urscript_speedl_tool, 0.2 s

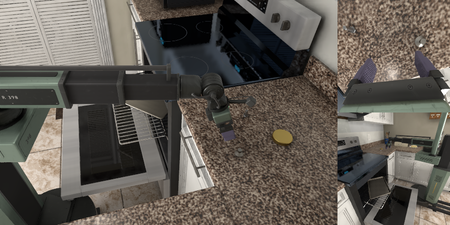R 202 665 648, 39 92 1, 2 0 -100, 94. Base. Camera 1054, 0 68 73, 100 0 0

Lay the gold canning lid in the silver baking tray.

speedl(in_tool([-0.003, 0.005, -0.010, 0.00, 0.00, 0.00]), a=5)
rq_move(0)
set_base([0.023, 0.003, -0.04])
